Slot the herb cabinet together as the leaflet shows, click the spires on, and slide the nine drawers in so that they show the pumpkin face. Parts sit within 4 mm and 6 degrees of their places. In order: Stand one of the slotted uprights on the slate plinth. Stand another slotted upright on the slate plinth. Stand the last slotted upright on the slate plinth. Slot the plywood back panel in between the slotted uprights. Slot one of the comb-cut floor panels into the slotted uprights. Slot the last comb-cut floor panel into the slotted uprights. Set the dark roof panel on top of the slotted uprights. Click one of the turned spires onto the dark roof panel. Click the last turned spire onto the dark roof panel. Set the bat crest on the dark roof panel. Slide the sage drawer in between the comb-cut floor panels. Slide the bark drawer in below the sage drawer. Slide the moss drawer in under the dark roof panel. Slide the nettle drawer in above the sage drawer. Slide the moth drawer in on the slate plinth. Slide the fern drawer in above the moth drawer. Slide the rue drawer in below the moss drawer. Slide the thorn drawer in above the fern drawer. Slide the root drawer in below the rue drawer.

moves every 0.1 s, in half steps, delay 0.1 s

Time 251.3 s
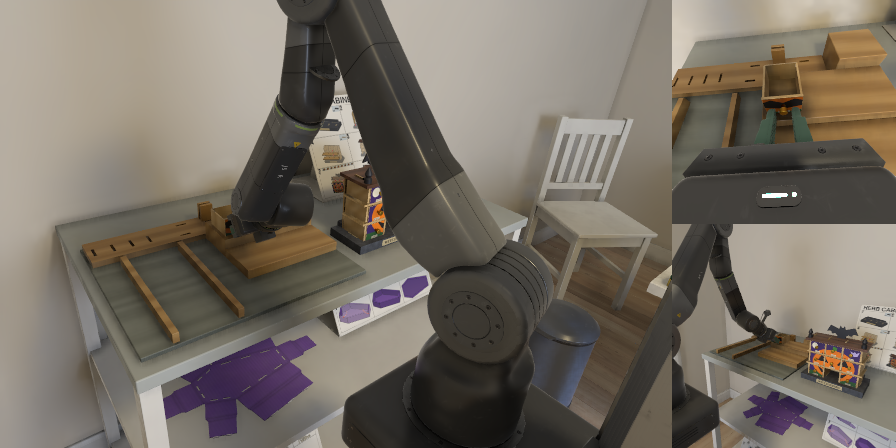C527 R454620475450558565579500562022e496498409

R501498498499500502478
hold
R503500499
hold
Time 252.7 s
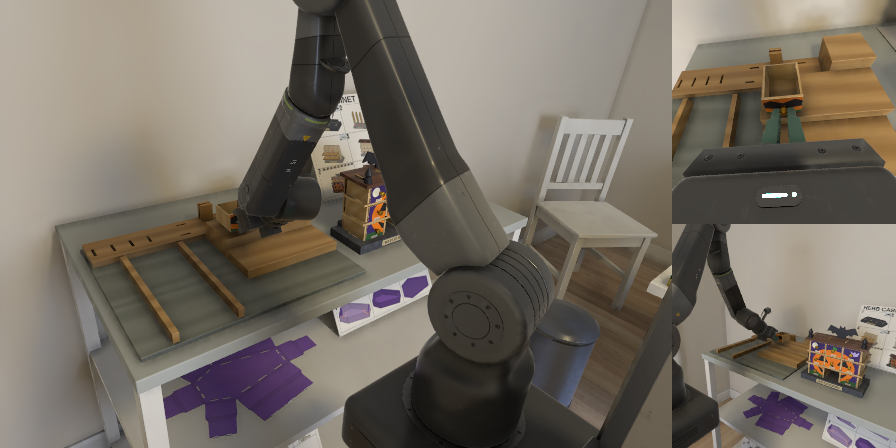C527 R458617474449557564579500562009e500495407

R580498480
R595498476
R603500473
R606500472
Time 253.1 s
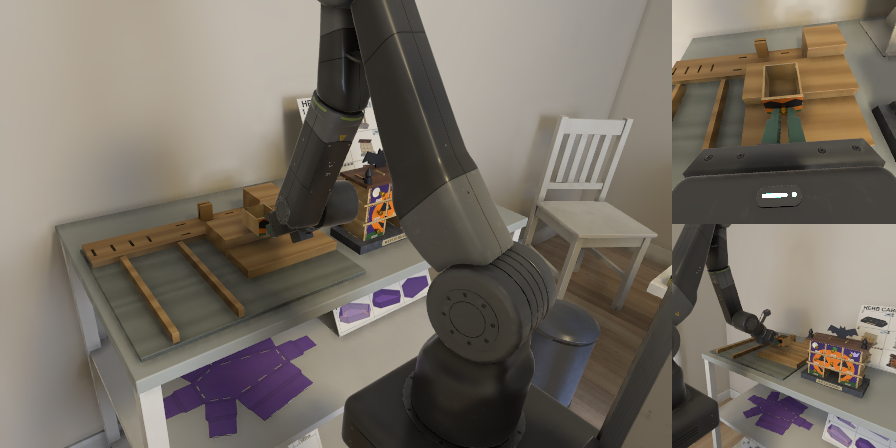C527 R476617470449557564579501562009e505493409

R605500474
R603498473
R603498473
R603500473
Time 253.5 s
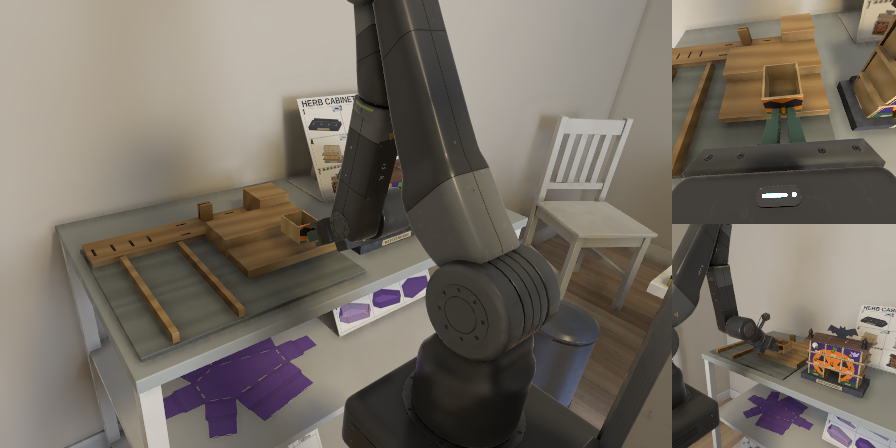C527 R498617464449558564579501562009e514492415

R604500476
R605500479
R604504494
R601510513
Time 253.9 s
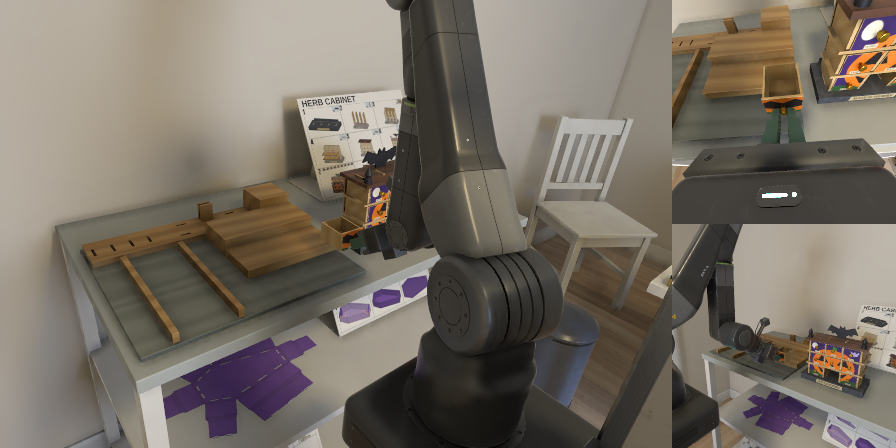C527 R520617459449557564579501562009e529493425

R594516536
R586520552
R580524563500500500500
R579524566
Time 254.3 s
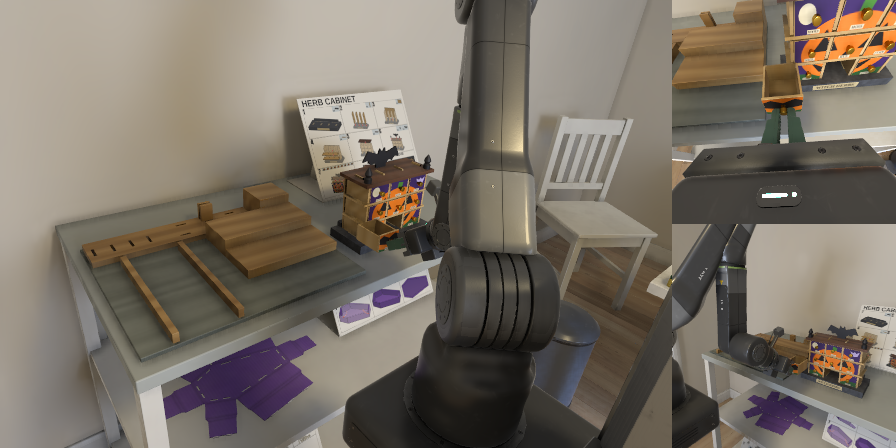C527 R539621468449557564579501562009e555497433

R577522565
R574520562
R560516550
R545512536
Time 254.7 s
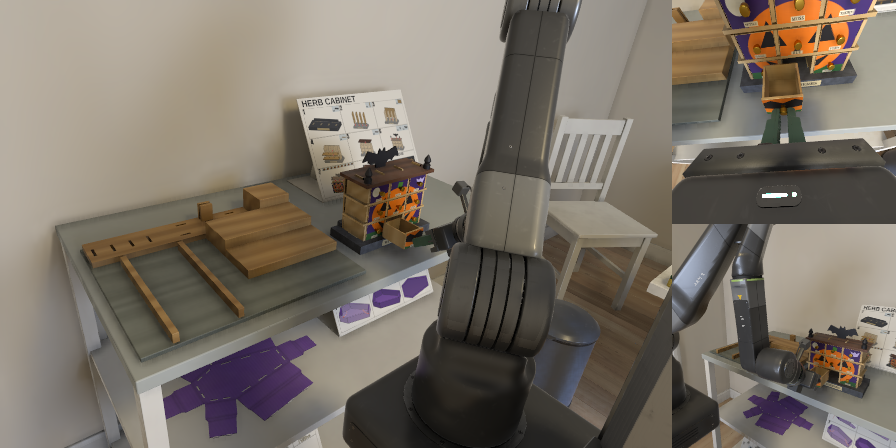C527 R556626482449557564579501562009e573502437

R522506518
R506502505
hold
hold
hold
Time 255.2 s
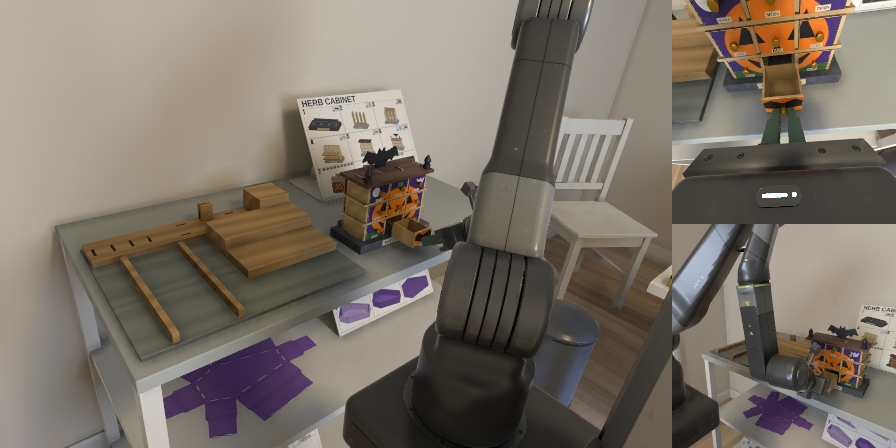C527 R560627486449557564579501562009e578504438

hold
R496498498
R495498497
hold
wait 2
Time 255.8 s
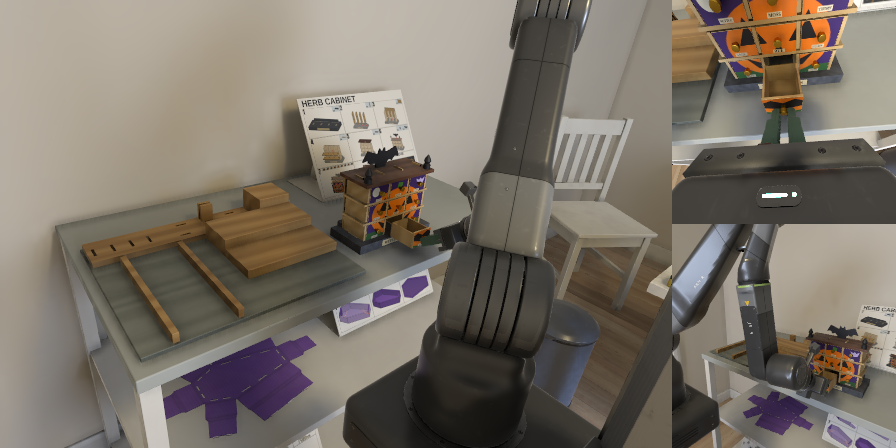C527 R559627485449557564579501562009e578504438

R490500506
R481502515
R477502524
R475500528
R471498535
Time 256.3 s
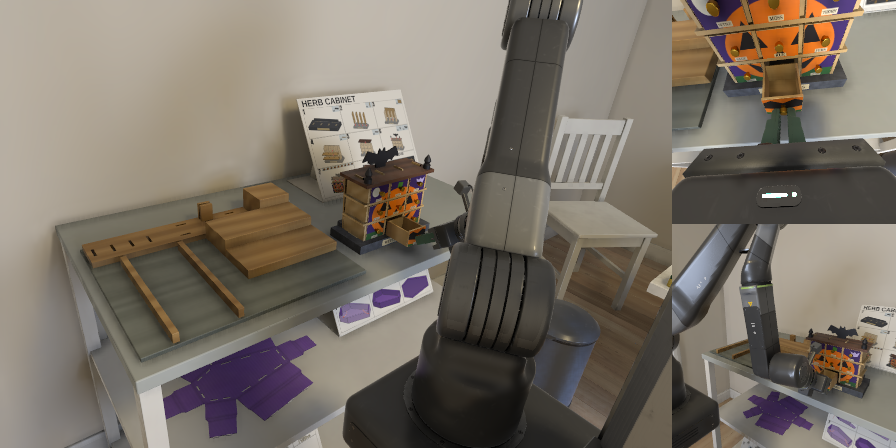C527 R557628489449557564579501562009e574505439

R466500541
R461500546
R462500544
R471500535
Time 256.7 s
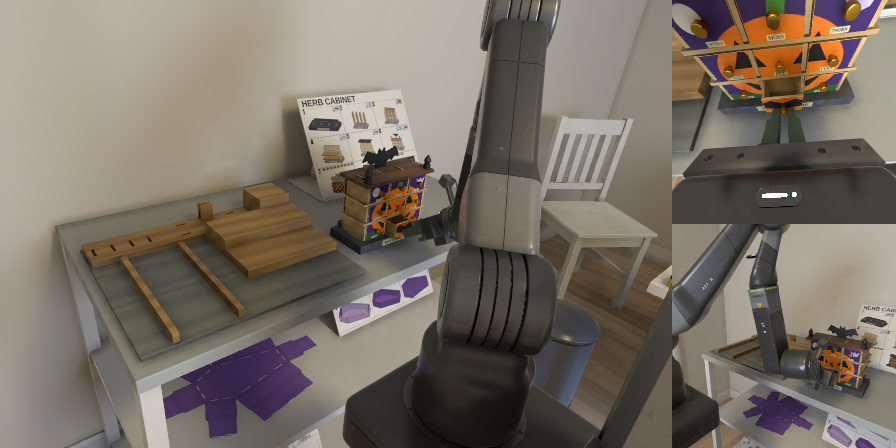C527 R550628497449557564579501562009e567506442

R479500523
R490498511
hold
hold
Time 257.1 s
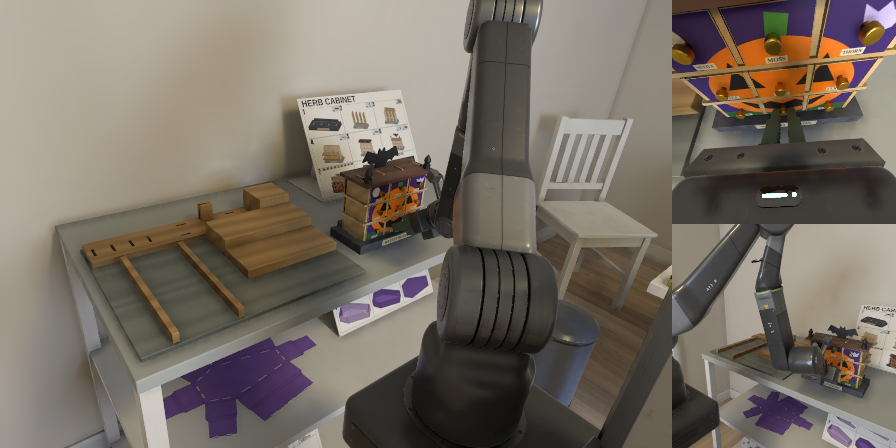C527 R545628503449557564579501562009e562507444

hold
hold
hold
R502498496
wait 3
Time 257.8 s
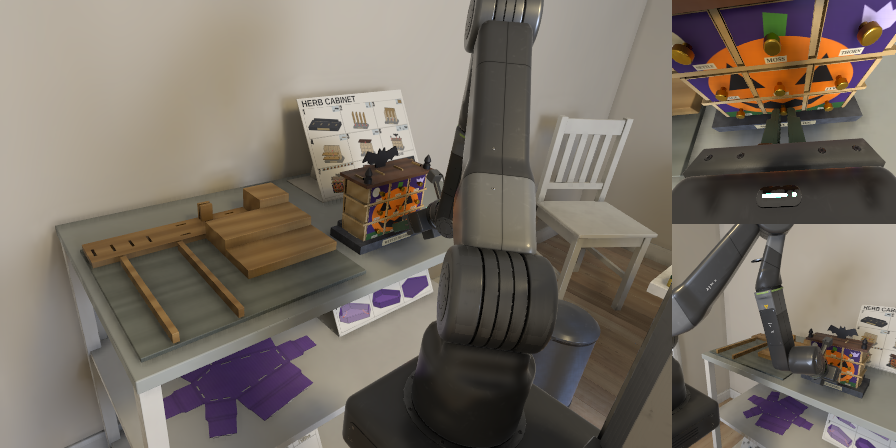C527 R545628503449557564579501562009e563507444

R499498497500502500516
hold
hold
hold
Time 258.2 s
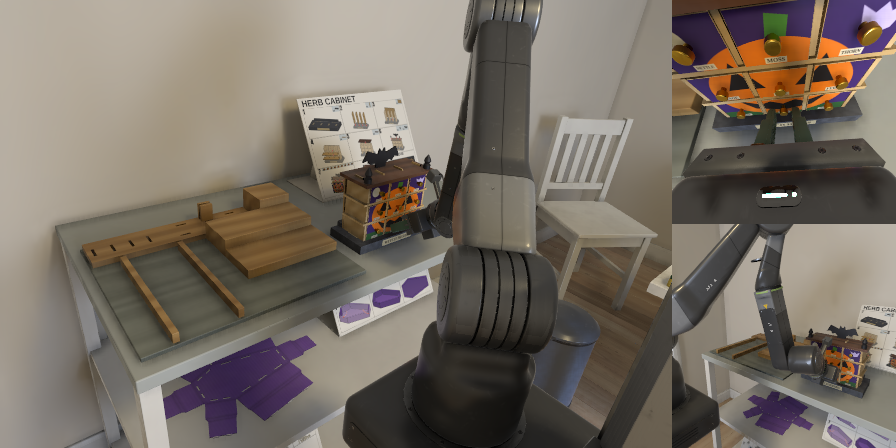C527 R545628503450557565579501561025e562507444

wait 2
R510486485
R519472471500500500540
R521460468501500498540
R516454472499500497540
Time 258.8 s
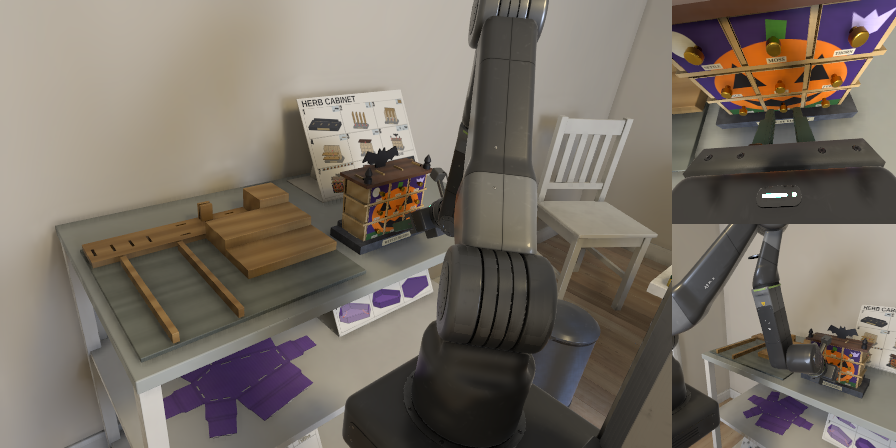C527 R547625500450558565579501561025e564504441

R511438474495498497540
R510422471493498496540
R511410470494500495540
R510404467495500493540
